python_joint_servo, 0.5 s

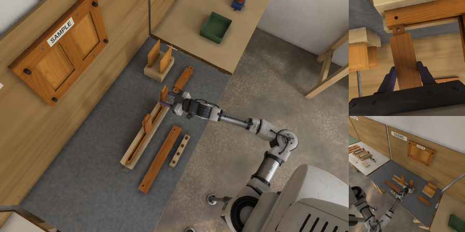R joints 96 95 -94 115 61 -20 -151, 793 -249 186, 91 13 -39, -17 98 -9, 50. Torso joints 651. Base. Camera 527 161 1143, 16 -35 -92, -79 -61 9
arm.servo_j([1.671, 1.657, -1.648, 2.010, 1.059, -0.348, -2.630])
arm.gripper.move(0.050)
torso.move(0.651)
base.move(0.000, 0.000, 0.000)

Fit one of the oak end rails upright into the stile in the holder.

arm.servo_j([1.660, 1.769, -1.734, 1.969, 1.182, -0.205, -2.606])
arm.gripper.move(0.040)
torso.move(0.653)
